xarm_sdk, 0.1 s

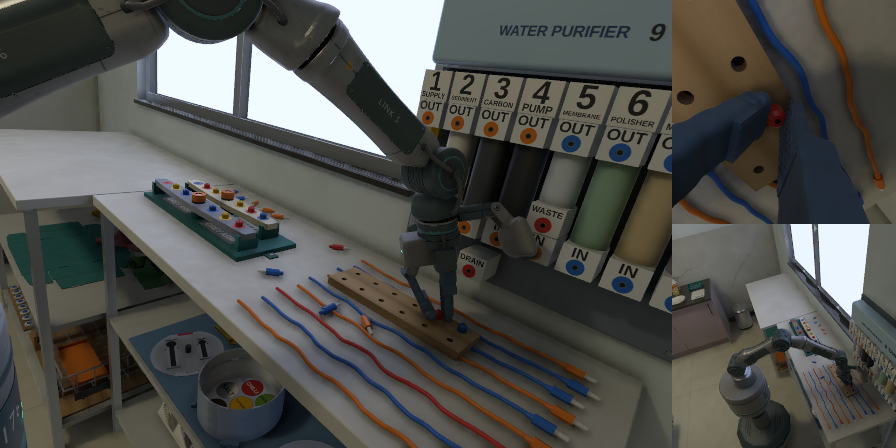R 773 -107 867, 25 -14 -96, 84 -45 29, 13. Base. Camera 292 -493 1197, 50 80 -33, 87 -48 15
arm.set_servo_cartesian([772.8, -107.3, 867.2, 163.1, 0.3, 61.6])
arm.set_gripper_position(119)
base.move(0.0, 0.0, 0.0)

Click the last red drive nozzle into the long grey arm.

arm.set_servo_cartesian([772.6, -107.9, 868.7, 163.1, 0.3, 61.7])
arm.set_gripper_position(72)
